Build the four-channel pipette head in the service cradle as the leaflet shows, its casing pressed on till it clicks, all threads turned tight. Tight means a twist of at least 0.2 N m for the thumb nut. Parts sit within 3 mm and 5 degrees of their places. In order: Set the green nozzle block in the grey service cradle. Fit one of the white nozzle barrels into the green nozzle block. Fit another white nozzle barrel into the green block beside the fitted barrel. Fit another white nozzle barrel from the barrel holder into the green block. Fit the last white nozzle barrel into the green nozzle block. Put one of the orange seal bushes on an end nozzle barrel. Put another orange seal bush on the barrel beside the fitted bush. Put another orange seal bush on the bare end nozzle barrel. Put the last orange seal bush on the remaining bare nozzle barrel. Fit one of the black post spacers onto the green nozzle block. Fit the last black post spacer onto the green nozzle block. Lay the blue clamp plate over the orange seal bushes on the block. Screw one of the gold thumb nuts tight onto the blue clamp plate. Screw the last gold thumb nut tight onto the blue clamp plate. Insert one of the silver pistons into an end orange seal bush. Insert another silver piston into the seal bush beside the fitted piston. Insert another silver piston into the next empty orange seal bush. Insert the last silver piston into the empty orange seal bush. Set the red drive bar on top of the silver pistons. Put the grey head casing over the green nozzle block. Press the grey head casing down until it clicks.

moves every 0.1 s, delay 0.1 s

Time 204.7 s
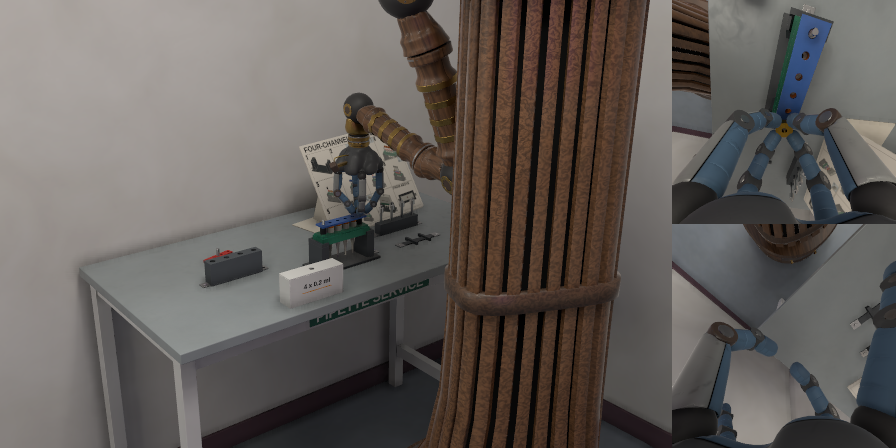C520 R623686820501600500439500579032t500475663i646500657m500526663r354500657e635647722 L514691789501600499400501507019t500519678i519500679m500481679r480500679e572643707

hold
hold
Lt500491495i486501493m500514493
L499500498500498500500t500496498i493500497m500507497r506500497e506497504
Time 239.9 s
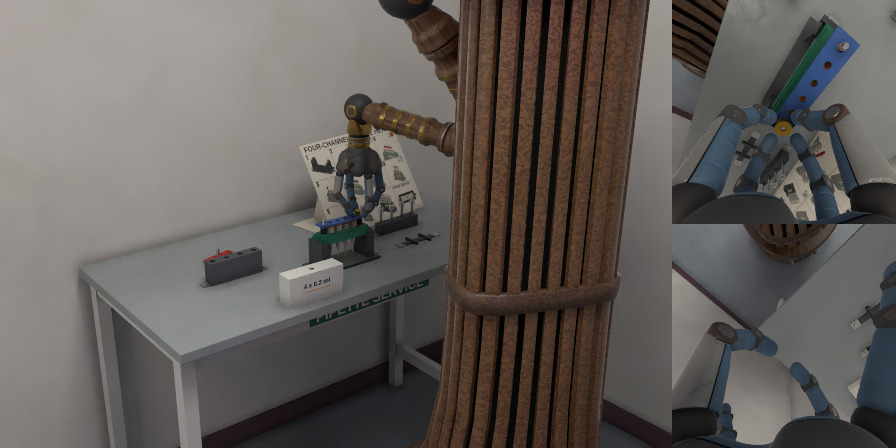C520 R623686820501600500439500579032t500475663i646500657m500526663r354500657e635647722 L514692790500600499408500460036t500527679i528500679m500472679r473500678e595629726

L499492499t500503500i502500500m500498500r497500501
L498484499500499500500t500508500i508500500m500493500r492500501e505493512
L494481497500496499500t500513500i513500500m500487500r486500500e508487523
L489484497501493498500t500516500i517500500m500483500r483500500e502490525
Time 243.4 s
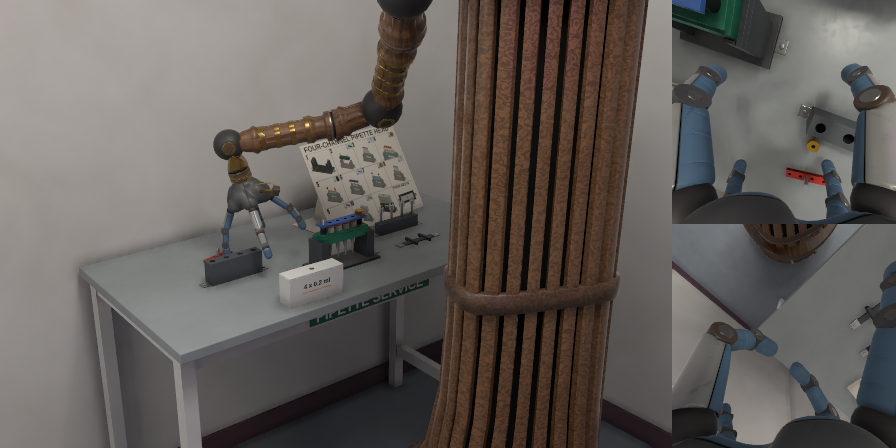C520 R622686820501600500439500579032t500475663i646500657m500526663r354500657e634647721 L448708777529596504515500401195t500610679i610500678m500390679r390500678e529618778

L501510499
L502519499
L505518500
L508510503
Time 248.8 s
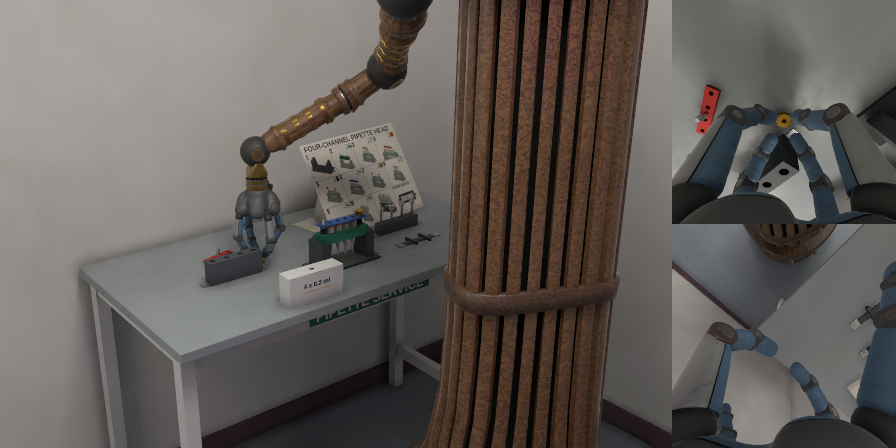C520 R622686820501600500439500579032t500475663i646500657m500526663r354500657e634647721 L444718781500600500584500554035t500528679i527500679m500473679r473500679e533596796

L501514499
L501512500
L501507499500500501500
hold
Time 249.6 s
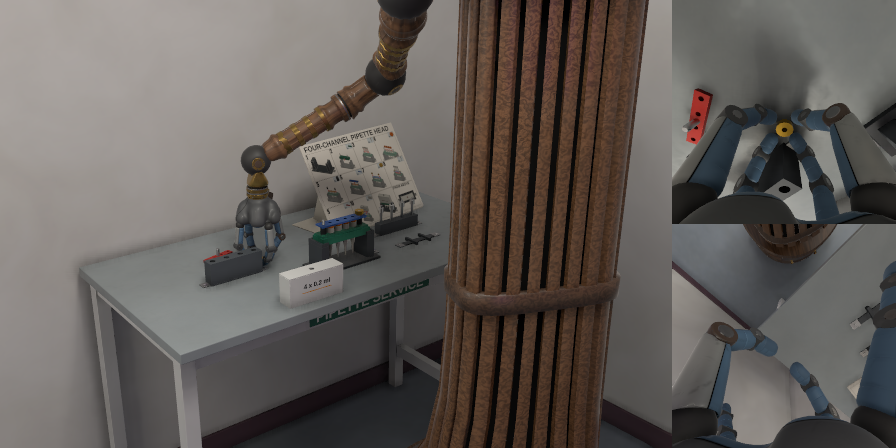C520 R623686820501600500439500579032t500475663i646500657m500526663r354500657e634647721 L444724781500600500584500554035t500527679i527500679m500473679r475500678e532599794

Lt500495500i495500500
Lt500495500i495500500m500505500r503500501
Lt500495500i495500500m500505500r504500501
Lt500495500i495500500m500505500r504500500
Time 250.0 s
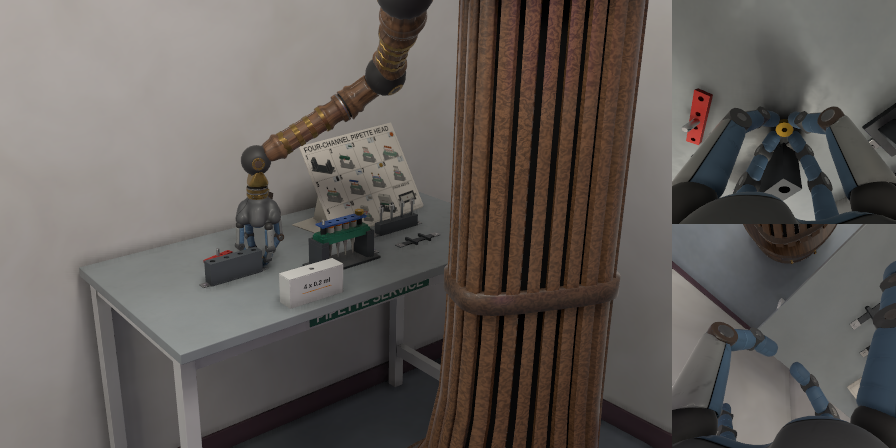C520 R623686820501600500439500579032t500475663i646500657m500526663r354500657e634647721 L444724781500600500584500554023t500521679i521500679m500479679r478500679e532599794

Lt500501500i497500500m500501500r505500500
Lt500497498i494500497m500506497r505500497
Lt500492496i489500494m500511494r511500494
Lt500489494i485500491m500516491r515500491
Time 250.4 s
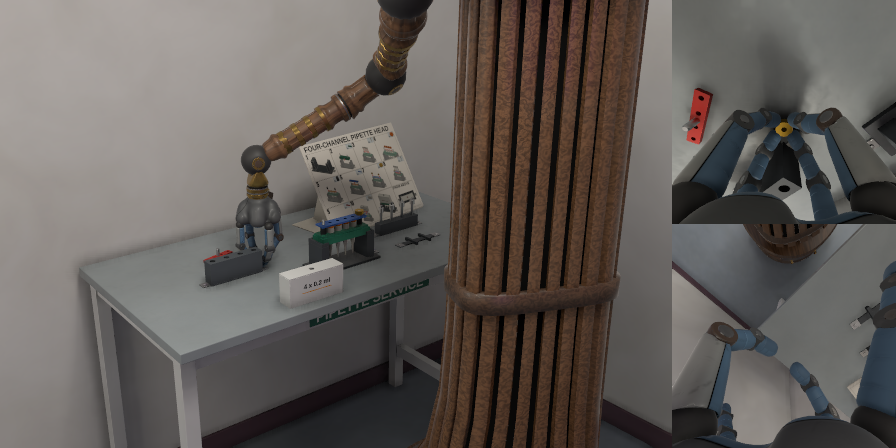C520 R623686820501600500439500579032t500475663i646500657m500526663r354500657e634647721 L444724781500600500584500554020t500520679i519500679m500480679r480500679e532599794

Lm500515492
hold
hold
hold
L500497499
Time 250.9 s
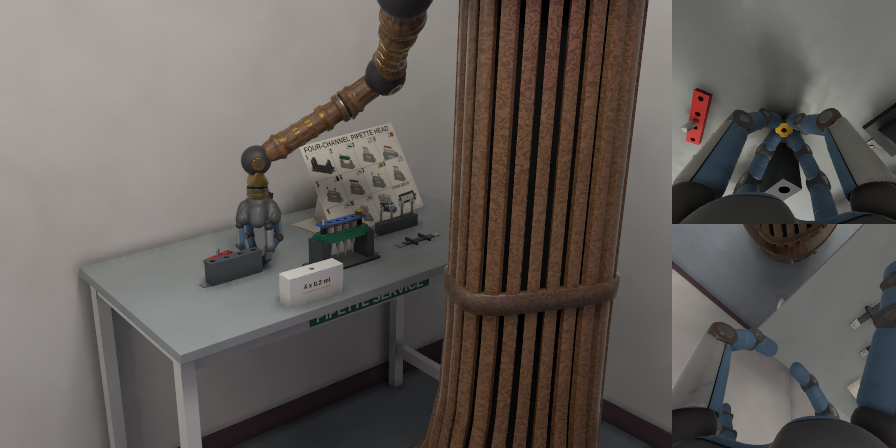C520 R622686820501600500439500579032t500475663i646500657m500526663r354500657e634647721 L444724781500600500584500554019t500519678i519500679m500481679r481500678e532599794

L501487499
L502475501500497500500e503484510
L504466504500489500500e504474516
L506463507500481500500e504469518
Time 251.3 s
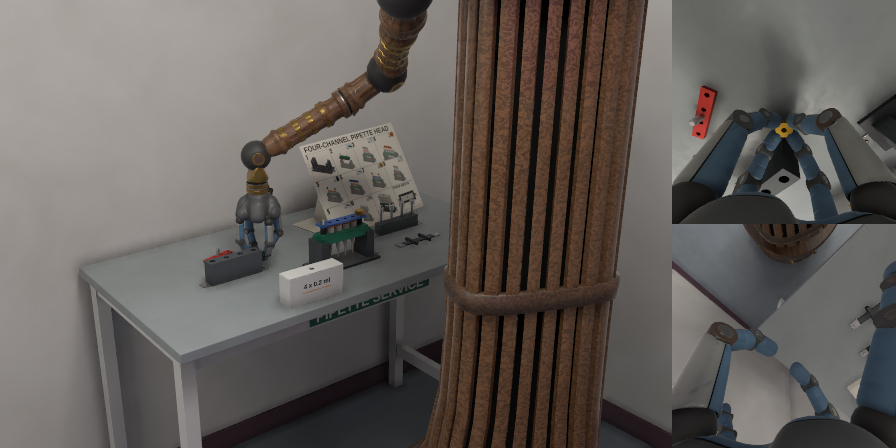C520 R622686820501600500439500579032t500475663i646500657m500526663r354500657e634647721 L444717781500600500582500557019t500519678i519500679m500481679r481500678e534593798

L509469510500473500500e503467517
L511476512500467500500e501466516
L512480511500465499500e500467514
L513481510500465499500e501467513
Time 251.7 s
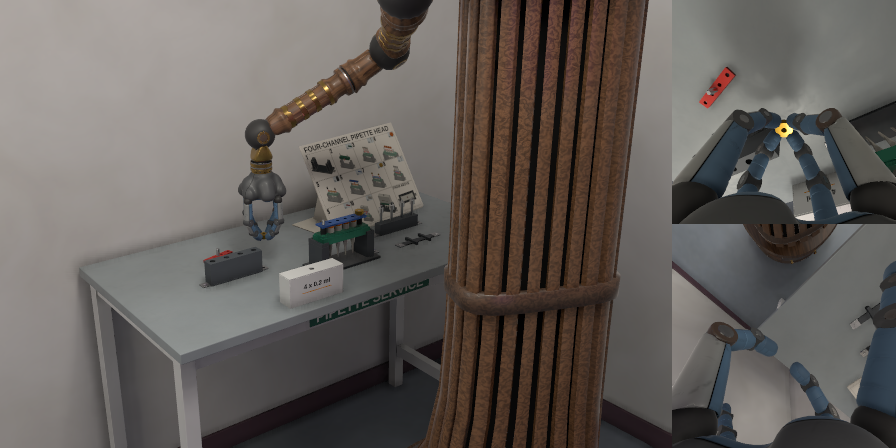C520 R623686820501600500439500579032t500475663i646500657m500526663r354500657e634647721 L448705786499600500551500586019t500519678i519500679m500481679r481500678e535578805

L516482507500465500500e503466512
L519482504500465500500i486499492m499514492r514502492e505468510
L521481500500465500500e506470508
L524482497500464499500e508467508
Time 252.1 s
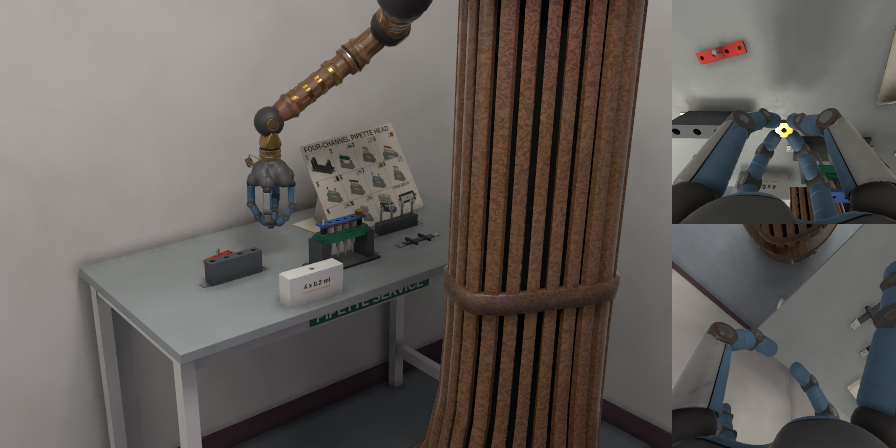C520 R622686820501600500439500579032t500475663i646500657m500526663r354500657e634647721 L455697788499600501499499600019t500519678i519500678m500481678r481500678e538564809

L527482492499464499500e517476505
L530482488499465499500e524484502
L534482483500465500500e524480502
L538482478500465500500e530483500
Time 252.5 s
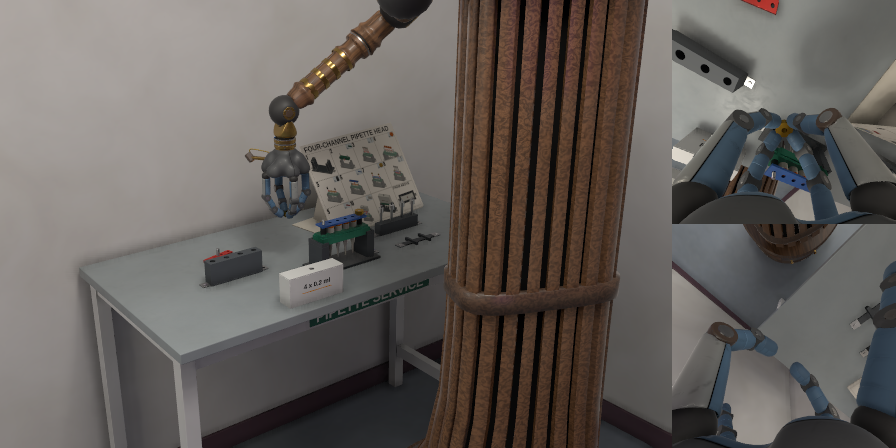C520 R622686820501600500439500579032t500475663i646500657m500526663r354500657e634647721 L467689785499600500448500585019t500519678i519500678m500481678r480500678e546554811

L539482475500465499500e529484499
L538484475500466499500e531488497
L532488479500471499500e524490497
L526495483499477499500e521498496
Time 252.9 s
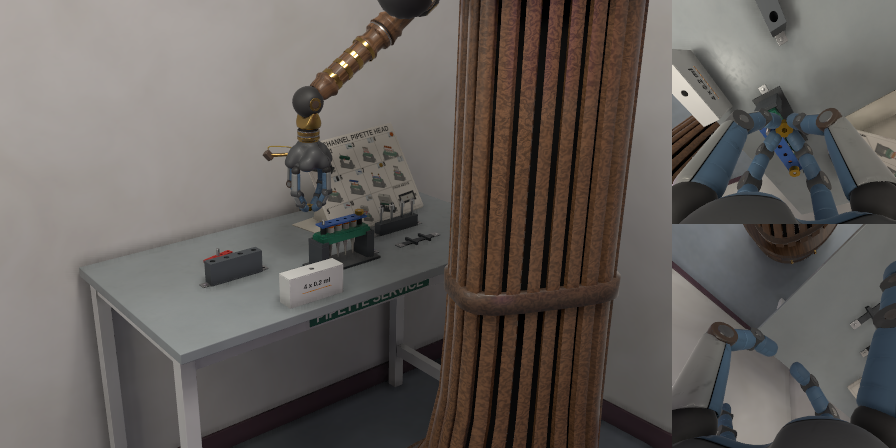C520 R623686820501600500439500579032t500475663i646500657m500526663r354500657e634647721 L483682775499600501412499548019t500519678i519500678m499481678r480500678e559549809

L516506489499485499500e517511495
L508514494500493500500e509515496
L503511497500498499500e501509499
Li486500493r514500493
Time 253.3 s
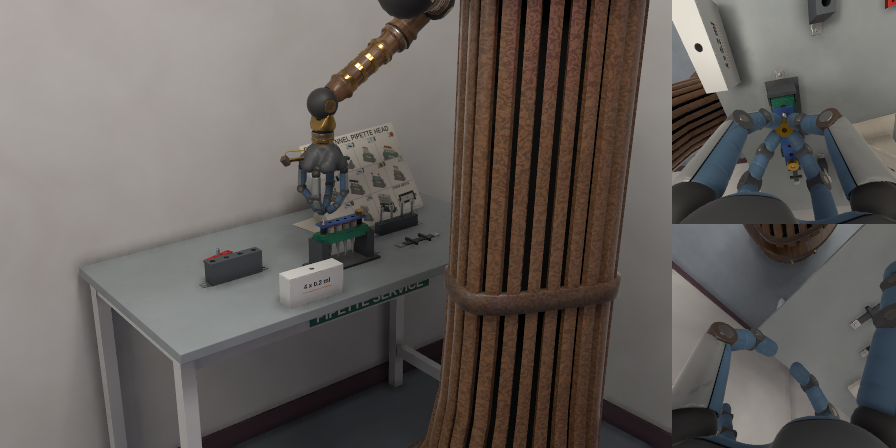C520 R623686820501600500439500579032t500475663i646500657m500526663r354500657e634647721 L489685771499600500405499530019t500519678i519500678m499481678r480500678e564553808

L500500499500500500500
hold
hold
hold
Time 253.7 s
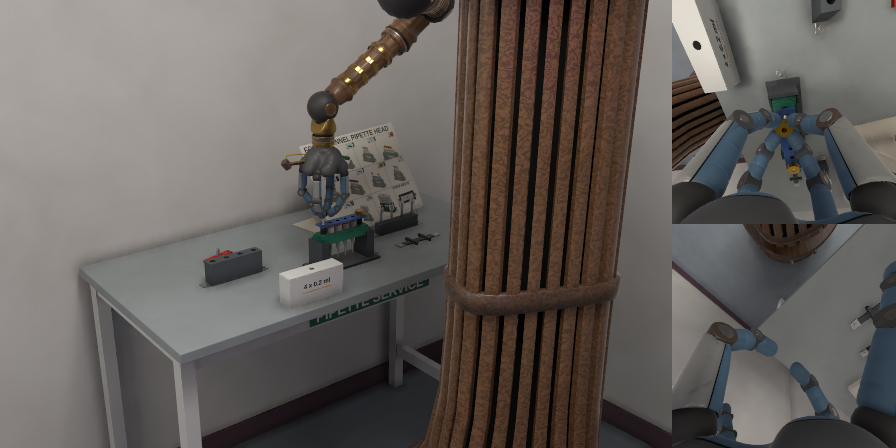C520 R623686820501600500439500579032t500475663i646500657m500526663r354500657e634647721 L489686771500600500405500530019t500519678i519500678m500481678r480500679e564553808

hold
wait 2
L499500499
hold
hold
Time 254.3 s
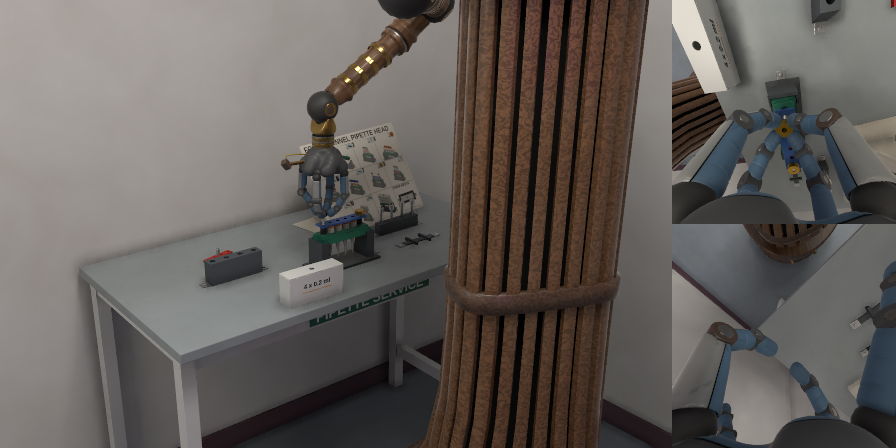C520 R623686820501600500439500579032t500475663i646500657m500526663r354500657e634647721 L489686771500600500405500530019t500519678i519500678m500481678r480500679e564554808

hold
L500500500
L499502500
L499504500
L499505499
L500505499
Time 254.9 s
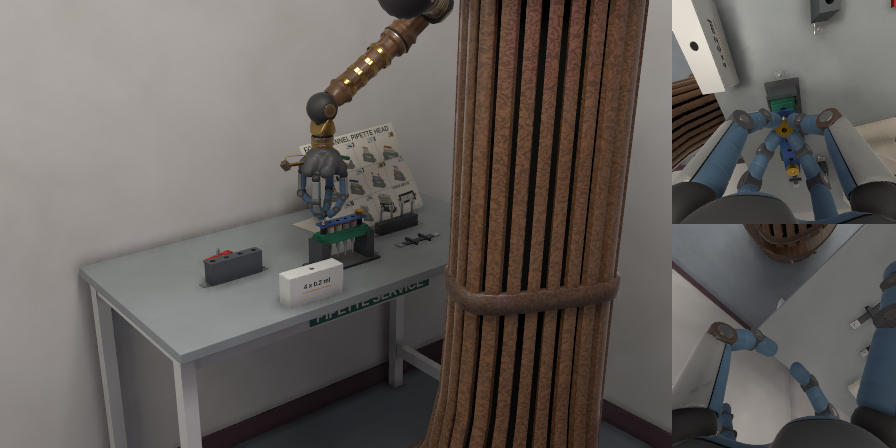C520 R623686820501600500439500579032t500475663i646500657m500526663r354500657e634647721 L489687771500600500405500530019t500519678i519500678m500481678r480500679e563555808

L500505499
L500505499
L500505499
L500505499
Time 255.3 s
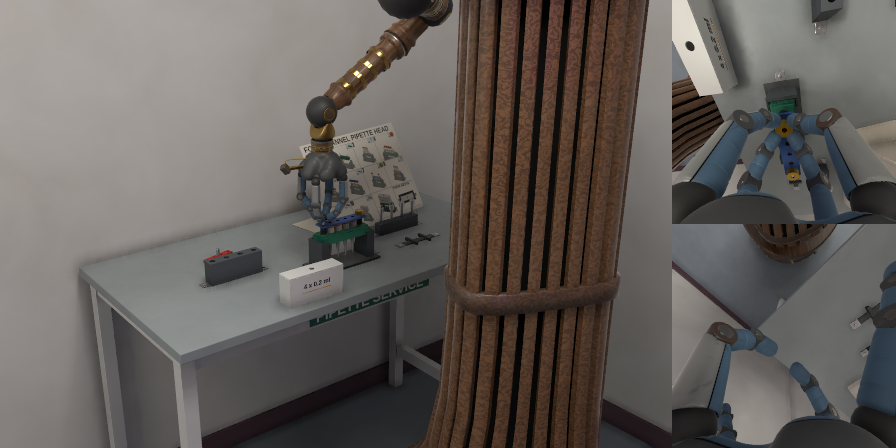C520 R623686820501600500439500579032t500475663i646500657m500526663r354500657e634647721 L489690771500600500405500530019t500519678i519500679m500481678r480500678e563557807

L500504499
L500502499
L500499499
hold
hold
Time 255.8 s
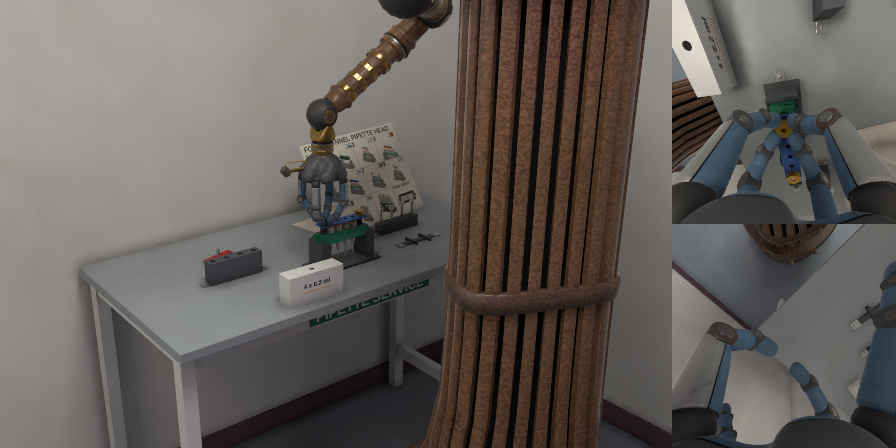C520 R623686820501600500439500579032t500475663i646500657m500526663r354500657e634647721 L489691771500600500405500530019t500519678i519500679m500481678r481500678e563557807

hold
hold
hold
L500500500500512500500
L500500500500525500500
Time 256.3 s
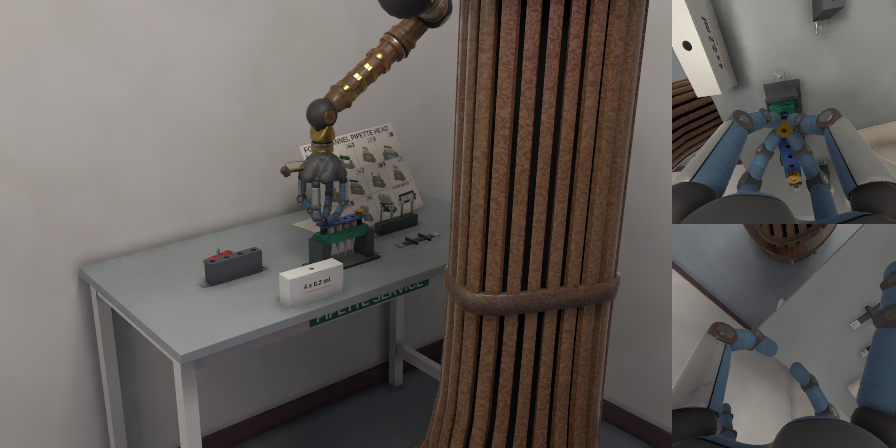C520 R623686820501600500439500579032t500475663i646500657m500526663r354500657e634647721 L489691771500600500407500537019t500519678i519499679m500481678r481500678e564558807

L500500500500539500500t500492496i486501492m501514493r514501492
L500500500501549500500
L500500500501554500500
L500500499500555500500e533546468
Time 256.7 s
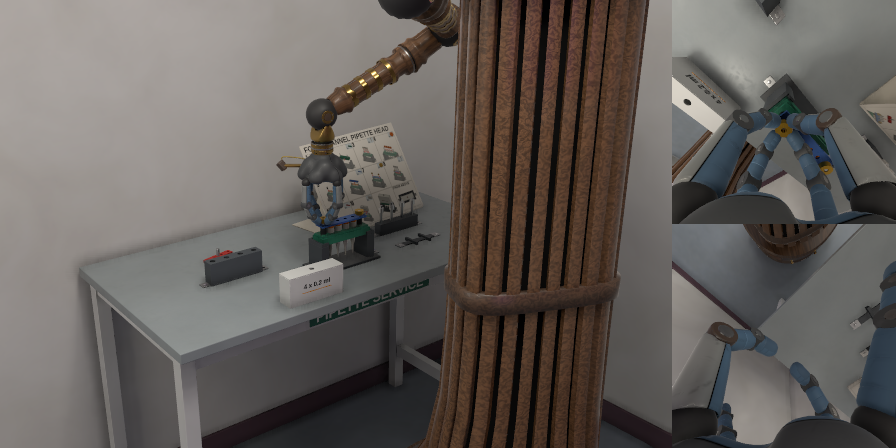C520 R623686820501600500439500579032t500475663i646500657m500526663r354500657e634647721 L489691771500600500451500587019t500519678i519500678m500481678r481500678e577573798

L500500499500555500500
L500500499501555500500
L500500499501554500500
L500500499501554500500
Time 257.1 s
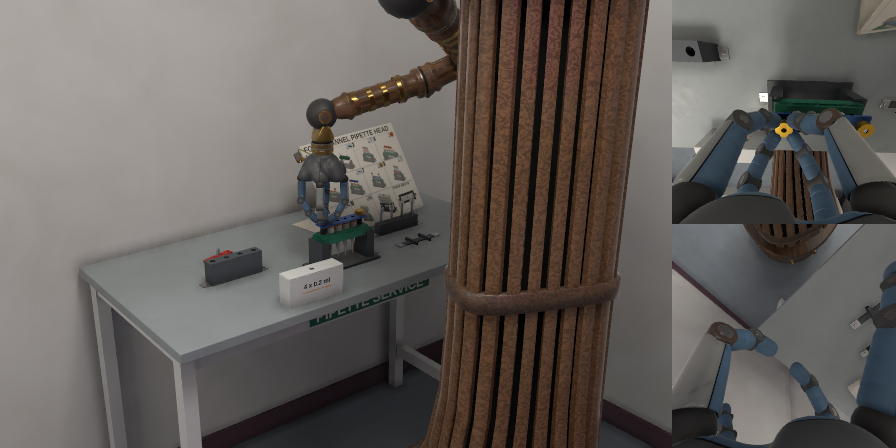C520 R623686820501600500439500579032t500475663i646500657m500526663r354500657e634647721 L489691771499600500532501595019t500519678i519500678m500481678r481500678e588592782

L500500499501555500500e512545456
L500500499500555500500
L500500499500555500500
L500500499500554499500
